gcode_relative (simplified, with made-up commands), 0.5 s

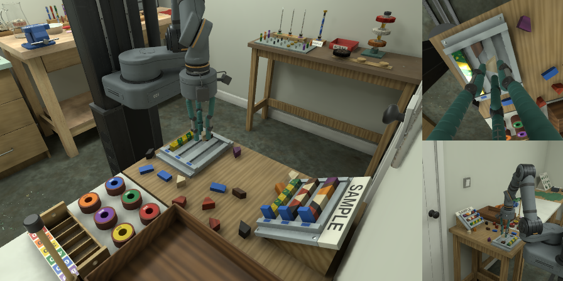R 376 -37 68, 3 -1 -100, 93 37 3, 26. Base. Camera 829 -522 531, -52 61 -59, 76 64 -1

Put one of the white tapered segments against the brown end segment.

G91 G1 X-13.4 Y9.4 Z-6.8 A0.1 B0.3 C7.1 S21.6
